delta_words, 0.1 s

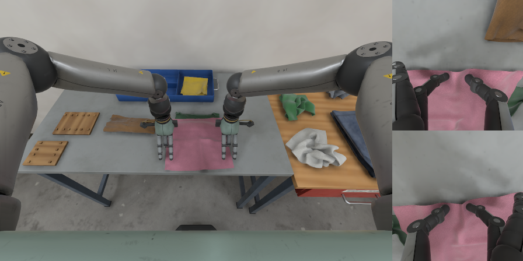R 137 650 418, 1 100 -1, 2 -1 -100, 31, tips 0 -25 144, 23 101 130, 0 24 146, -23 102 130. L -128 650 414, 0 100 -1, 0 1 100, 29, tips 0 23 144, 23 -99 133, 0 -24 146, -23 -102 130. Base. Head 0 54. Camera 667, 0 81 58, 100 0 0

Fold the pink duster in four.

R down 3 tipaway 0 open 11t500496501i500500500m500504501r500501499 L left 1 down 5 near 1 tipaway 0 open 14t500507502i500496496m500497501r500499499 B500500500 E499500
